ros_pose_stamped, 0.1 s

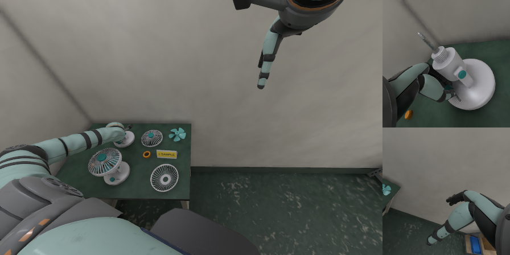R 405 -3 531, 0 0 -100, 100 0 0, 81, tips 13 -10 103, 18 89 104, 3 90 105. L 361 617 32, 12 3 -99, -4 -100 -3, 11, tips 13 -27 104, 18 -48 105, 3 -52 105. Base. Camera 89 33 664, 62 26 -74, 38 -93 -2
right_pose: {position: {x: 0.4051, y: -0.0029, z: 0.5310}, orientation: {x: -0.707, y: -0.707, z: 0.001, w: 0.002}}
right_gripper: {position: 0.0806}
right_thumb: {thumb_x: 0.0126, thumb_y: -0.0103, thumb_z: 0.1033}
right_index: {index_x: 0.0178, index_y: 0.0890, index_z: 0.1043}
right_middle: {middle_x: 0.0034, middle_y: 0.0896, middle_z: 0.1053}
left_pose: {position: {x: 0.3609, y: 0.6166, z: 0.0320}, orientation: {x: -0.998, y: 0.020, z: -0.060, w: 0.015}}
left_gripper: {position: 0.0112}
left_thumb: {thumb_x: 0.0129, thumb_y: -0.0265, thumb_z: 0.1042}
left_index: {index_x: 0.0179, index_y: -0.0485, index_z: 0.1049}
left_middle: {middle_x: 0.0033, middle_y: -0.0522, middle_z: 0.1051}
base: {forward: 0.0000, left: 0.0000, turn_left: 0.000}

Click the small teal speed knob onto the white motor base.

left_pose: {position: {x: 0.3604, y: 0.6170, z: 0.0325}, orientation: {x: -0.998, y: 0.020, z: -0.060, w: 0.015}}
left_gripper: {position: 0.0124}
left_thumb: {thumb_x: 0.0129, thumb_y: -0.0249, thumb_z: 0.1042}
left_index: {index_x: 0.0178, index_y: -0.0500, index_z: 0.1049}
left_middle: {middle_x: 0.0034, middle_y: -0.0531, middle_z: 0.1049}
base: {forward: 0.0000, left: -0.0001, turn_left: 0.000}
